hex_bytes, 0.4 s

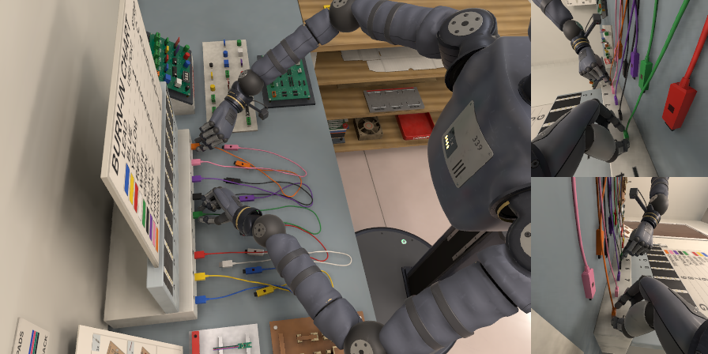R -163 949 697, -82 54 -21, 11 -21 -97, 6, tips 11 32 125, 16 61 127, 6 45 63, -10 43 56, -22 42 51. L -140 946 481, -84 55 -3, 8 7 -99, 7, tips 15 -31 125, 17 -61 127, 6 -45 63, -10 -43 56, -22 -42 51. Base. Camera 992, 2 85 53, 100 -2 0

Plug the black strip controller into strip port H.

89E98E5BB9A57F3803DF08257D37FD7FB8297F68027F886A8027DC8698107E28587F496A5F77CB8187E8DDA7F78198017F77B47F48017FA84180282385B80781884B7FB8007FD
